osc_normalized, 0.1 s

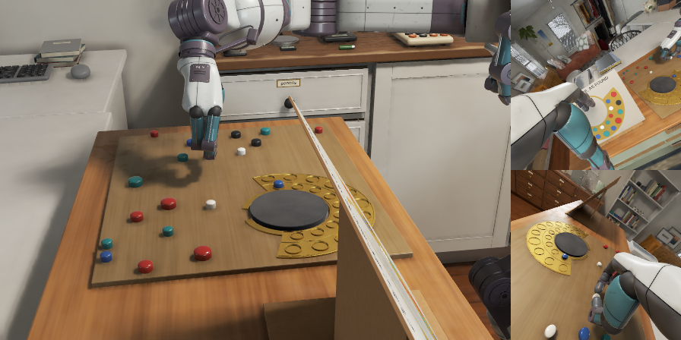R 817 10 44, 1 0 -100, 16 99 0, 1, tips 24 41 133, 27 71 136, 9 54 82. L 508 527 321, 0 0 -100, -100 0 0, 119, tips 21 14 152, 30 -130 154, 6 -130 154. Base. Camera 858 1009 479, -11 -90 -43, -99 13 -2

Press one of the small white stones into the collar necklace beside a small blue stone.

[-0.117, 0.084, 0.001, -0.001, 0.000, 0.086, 1.00, 0.000, 0.000, 0.000, 0.000, 0.000, 0.000, 0.000, 0.004, -0.007, 0.000, 0.000, 0.000, 0.000, 0.000, 0.000, -1.00, 0.000, 0.000, 0.000, 0.000, 0.000, 0.000, 0.000, 0.000, 0.000, 0.000, 0.000, 0.000]
